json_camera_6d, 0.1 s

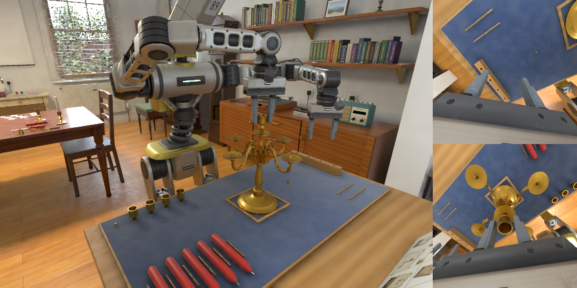R 137 -76 743, 0 94 34, -98 7 -17, 36. L 398 -31 942, 1 94 34, -99 -4 12, 69. Base. Camera 1316, -1 -94 -35
{"right": {"position": [0.137, -0.076, 0.743], "rotation": [0.186, 0.335, -0.924, -0.983, 0.068, -0.173], "gripper": 0.036}, "left": {"position": [0.398, -0.031, 0.942], "rotation": [-0.127, 0.343, -0.931, -0.992, -0.036, 0.122], "gripper": 0.069}, "base": [0.000, 0.000, 0.000]}

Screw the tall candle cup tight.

{"right": {"position": [0.137, -0.075, 0.743], "rotation": [0.632, 0.258, -0.731, -0.775, 0.222, -0.592], "gripper": 0.036}, "left": {"position": [0.398, -0.031, 0.942], "rotation": [-0.127, 0.343, -0.931, -0.992, -0.036, 0.122], "gripper": 0.069}, "base": [0.000, 0.000, 0.000]}
